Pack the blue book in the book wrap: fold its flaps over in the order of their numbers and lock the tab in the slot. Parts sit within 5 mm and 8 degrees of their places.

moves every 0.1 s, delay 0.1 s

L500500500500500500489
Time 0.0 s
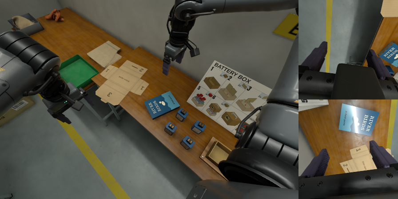C559 R527610358500600500433500426094e592525325 L431614301500600500567500574094e433534227 E452560

L504501495500506500500
L511502487499515501474
L516502481499522502500
L519503477499527502477
L521503475499530502500
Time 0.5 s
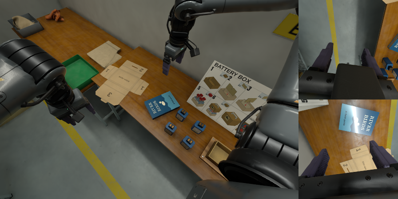C559 R527610358500600500433500426094e592525325 L436615295498600499583502555062e430531223 E452560

L521503475499530502483e497486485
L521504475499530502500e499486486
L521504475499530502483
L521503475499530502500
L521503475500529503485
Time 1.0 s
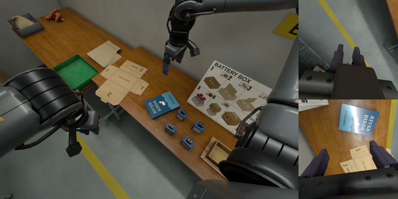C559 R527610358500600500433500426094e592525325 L448617281493600501600507501023e428524215 E452560

L521503476500529503500
L520503476500529502491e500489489
L518503480500526501500e500490490
L514503484500520501500
L510502489500513501500
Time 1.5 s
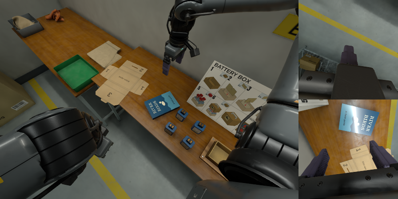C559 R527610358500600500433500426094e592525325 L459619269490599506586511451000e427519209 E452560

hold
hold
hold
hold
hold
hold
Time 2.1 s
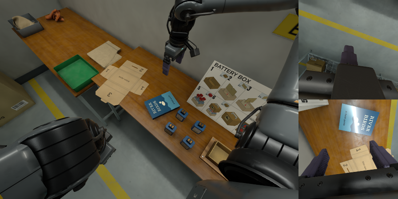C559 R527610358500600500433500426094e592525325 L460619267490599507582512444000e427519208 E452560

R500499500500499501500
R501498500499497502500
R502498499498496503500
R502498499498495503500e508502497
R502497498498493504500
R502496498497492506500e512503496
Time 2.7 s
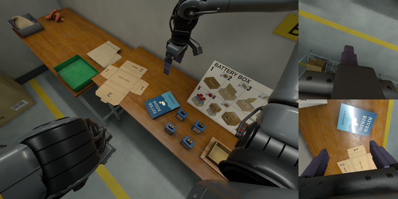C559 R528609358496600498437496422094e595526324 L460619267490599507582512444000e427519207 E452560

R503496498497491507500e514504495
R502495497497489508500e516506495 L500500500
R501495496497487510500e517508495
R500494495497486511500
R499494494497484512500
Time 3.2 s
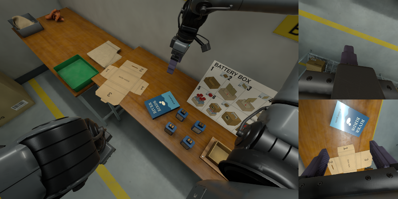C559 R529607356483598490455483412094e603529322 L460619267490599507582512444000e427518207 E452560

R497493494498482514500e518513496
R496492493499481515500e518513495
R495492491500480517500e517517496
R492492489501478519500e517520497
R490490488502477521500e515521498
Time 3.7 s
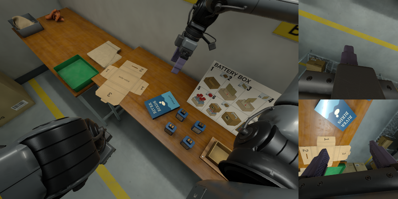C559 R527603352462590478494474404094e613537319 L460619267490599507582512444000e427519207 E452560

R489488488503476522500e514523499
R487487487505475524500e511526501
R485485485506474526500e508525502
R484484483508473527500e505526504
R483483483509474529500e502527505
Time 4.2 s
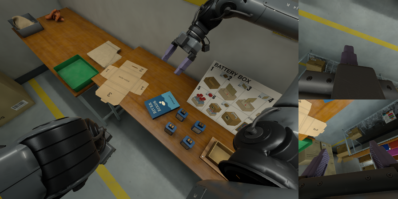C559 R521596345441570461547491412094e620550319 L460619267490599507582512444000e427519207 E452560

R481483483509474530500e497528509
R478486484510476530500e492531512
R474490485509478530500e486532515
R467495486507480528500
R459503487505482525500e467532525
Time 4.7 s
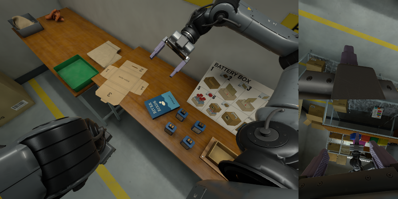C559 R509588336433543440574540446094e617566325 L460619267490599507582512444000e427518207 E452560

R453509486504485521500e461529525
R449511482504487516500e455524523
R448515479503488511500e450518521
R447516475504488509500e447511520
R448516471506487507500e444503516
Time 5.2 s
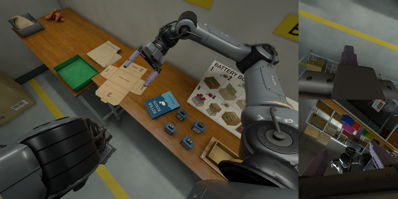C559 R484593326441525423566569471094e594581338 L460619267490599507582512444000e427518208 E452560

R450516467508487506500e443499512
R453515465510488505500e445494508
R457515464511488504500e446489504
R461515465513487504500e445484501
R465516466514487504500e448480497
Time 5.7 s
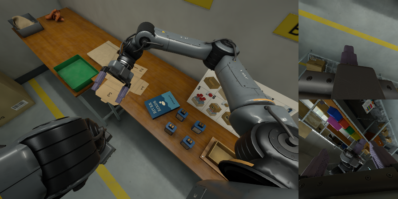C559 R457601308458532415562578499094e563579344 L460619267490599507582512444000e427518207 E452560

R469516469515488503500e452477493
R473517473516488503500e454475491
R476516477517489503500e458474487
R479515481517489502500e461471485
R482515486517490502500e465473482
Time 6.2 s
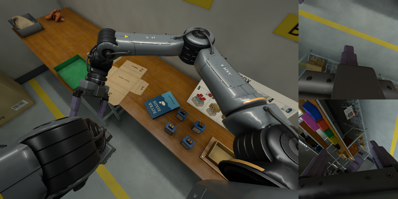C559 R440610292476554419553577536094e536566339 L460619267490599507582512444000e427519208 E452560

R484514490517490502500e469473482
R486511495517491502500
R487510499517492502500
R489508501516492502500
R490506503515493502500
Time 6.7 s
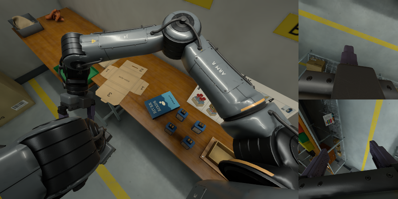C559 R432617287487576437541562567094e519552329 L460619267490599507582512444000e427518207 E452560

R491504505513494502500e485480482
R493503506512494501500
R494501506511495501500
R494501505509496501500
R495500506507497501500
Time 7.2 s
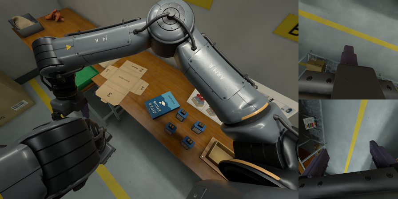C559 R427619290491589456530545584094e511542319 L460619267490599507582512444000e427519208 E452560

R496500504506498501500
R498499503504498501500
R499500501502499500500
hold
hold
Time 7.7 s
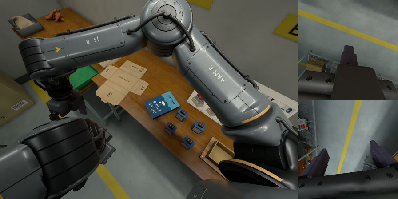C559 R425619292491593464525537589094e508539315 L460619267490599507582512444000e427519208 E452560

hold
B500498496
B500491485
B500483471
B500474457
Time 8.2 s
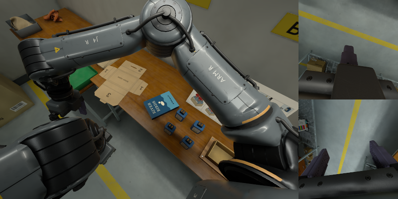C559 R425619292491593464526537589094e508539316 L460619267490599506582512444000e427519208 E452560

B501467445
B503462436
B506459430
B508457428
B508458429
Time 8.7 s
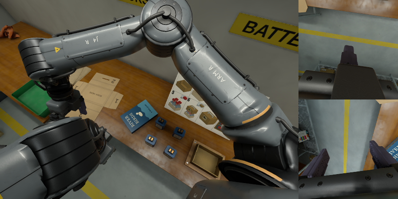C559 R425619292491593464526537589094e508539315 L460619267490599506582512444000e427519208 E452560

B507460433
B507465440
B506471450
B505478462
B503486476
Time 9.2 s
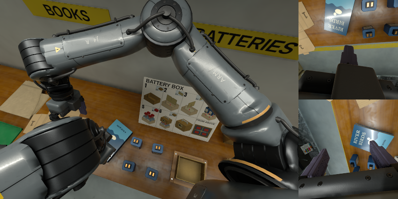C559 R425619292491593464526537589094e508539315 L460619267490599506582512444000e427519207 E452560

hold
hold
hold
hold
hold
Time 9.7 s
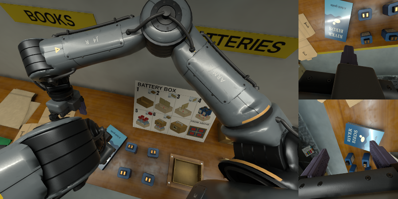C559 R425619292491593464526537589094e508539316 L460619267490599506582512444000e427519208 E452560

hold
hold
R500502500 L500502500
R500507500e500507500 L500507500e500507500
R500514500e500515500 L500514500e500514500
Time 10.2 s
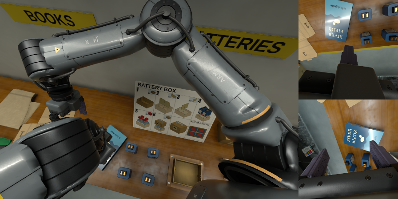C559 R425620292491593464526537589094e508540315 L460619267490599507582512444000e427519208 E452560

R501521500e500520500 L500521499e500520500
R500525500e500523501 L500525500e499523502
R500525500e500523501 L500524500e499523502
R500521500e500521500 L500521500e500521501
R500519500e500519500 L500519500e500520500
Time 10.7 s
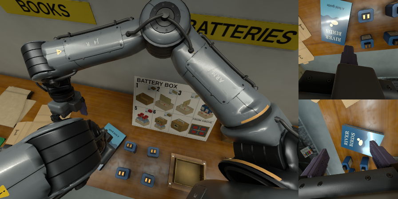C559 R425621292492593464526537589094e508540316 L460621267490599506582512444000e427520208 E452560

R500518500e500519500 L500519500e500519500
R500518500e500519500 L500518500e501518499
R500520500e500520500 L500520500e501520500
R500520500e500520500 L500520500e500521500
R500519500e500519500 L500519500e500520500
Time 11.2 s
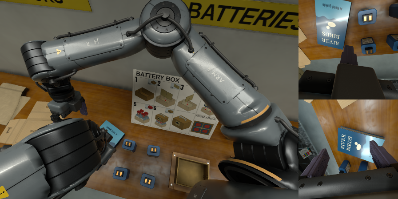C559 R425621292492593464526537589094e508540316 L460621267490599507582512444000e427519208 E452560

R500515500e500517499 L500515500e501517498
R500509500e501512499 L500509500e502511497
Le501504498
hold
hold
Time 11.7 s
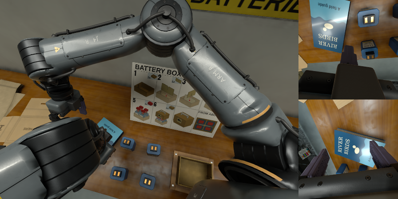C559 R425619292492593464526537589094e508539315 L460619267490599507582512444000e427518207 E452560

hold
L500500500
E508500
E529498
E561497
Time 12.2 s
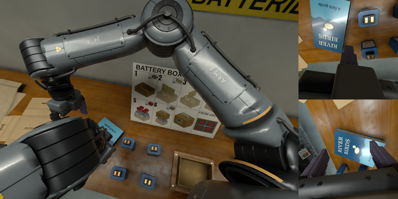C559 R426619293491593464527537589094e510539315 L461619268490599507581512443000e427518209 E453560

E594495
E621494
E635493
E635493
E621493
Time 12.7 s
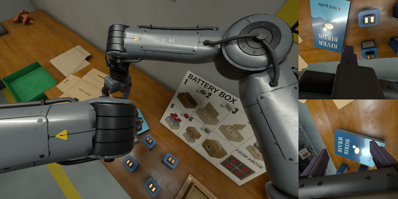C558 R470620323473593475570537561094e552540297 L485619283495599511538512408000e425519251 E485558

E594495
E558497
hold
hold
hold
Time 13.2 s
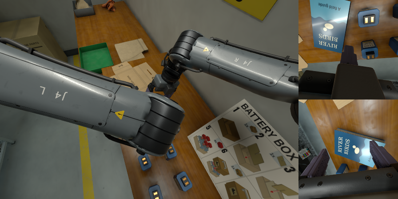C556 R507620327466593487589537528094e573540271 L506620285500599512499512401000e438519279 E509557

hold
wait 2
R500510502500500500460 L500511500
R500521503500500500460 L500522501
R500530504500500500460 L500529501
R500532505 L500531501
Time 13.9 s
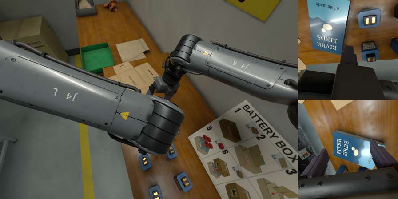C556 R508625328466593487589537528094e573543272 L506624285500599512498512401000e440522281 E509557

R500534505500500500460 L500533501
R500532505500500500460 L500532501e510516509
R500526503500500500460 L500526501500501499500
R501519503501501500460 L500519501
R500511502501501500468 L500511500
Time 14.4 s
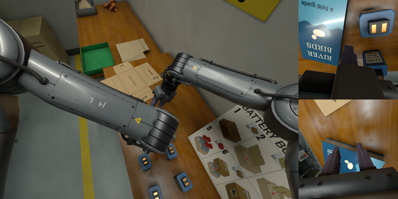C556 R508642330466593487589537528031e570553276 L506641285500599512498512401000e445531287 E509557

R500503500500500500500
R500500500
hold
R500502500 L500501500
R500510499 L500510502501500501500
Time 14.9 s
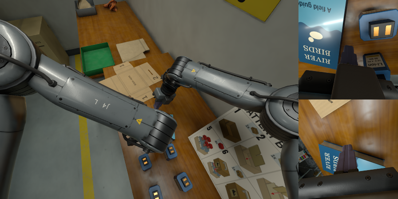C556 R508645331465593488589537527000e570555276 L506644285501599512498512401000e445533288 E509557

R500519498 L499519504
R500518493 L500518507
R500512489 L500511510
R500505490 L500504511
R500501490 L500501511
